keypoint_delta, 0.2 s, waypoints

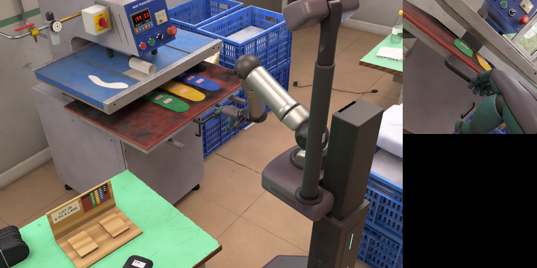R 36 1201 1776, -39 86 33, -66 -51 55, 64, tips 15 7 124, 21 89 125, 4 84 125, -13 87 121, -27 87 110. Base. Camera 1296, -3 58 82, 100 5 0

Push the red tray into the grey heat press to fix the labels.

R440500550507503494497498503t500500499i500498500m498515500r500499500l500503499 B500500500
